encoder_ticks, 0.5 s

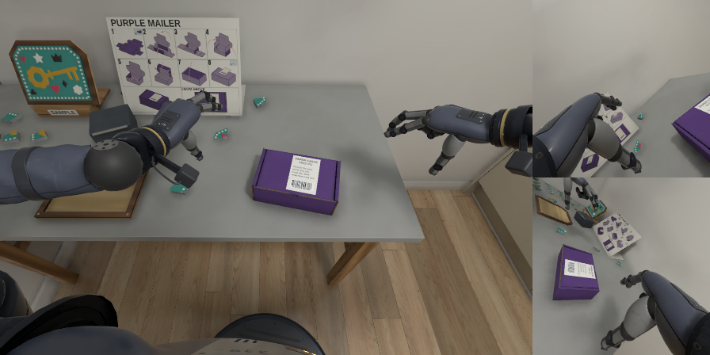R joints 58 68 -56 111 97 -48 -21, 524 -220 214, 16 21 -96, 57 78 26, 96, tips 15 -12 123, 23 104 125, 6 107 125, -10 41 66, -21 39 60. L joints 63 77 -81 142 0 -54 84, 488 216 223, 56 -12 -82, -80 17 -58, 96, tips 15 12 123, 24 -106 124, 6 -106 125, -10 -40 66, -21 -39 59. Torso joints 700. Base. Camera 122 14 601, 57 11 -81, 19 -98 0
2707,2827,1414,3308,3156,1506,1807,96,15,-12,123,23,104,125,6,107,125,-10,41,66,-21,39,60,2762,2928,1127,3667,2051,1437,3004,96,15,12,123,24,-106,124,6,-106,125,-10,-40,66,-21,-39,59,700,0,0,2048

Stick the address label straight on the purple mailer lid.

done
